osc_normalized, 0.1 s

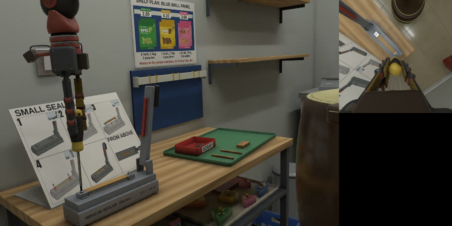R 446 534 240, -2 -1 -100, -94 34 1, 32. Camera -318 636 380, 90 -41 -17, -42 -90 -5

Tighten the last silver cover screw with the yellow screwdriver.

[0.002, 0.000, 0.016, 0.001, 0.000, 0.028, 0.66]
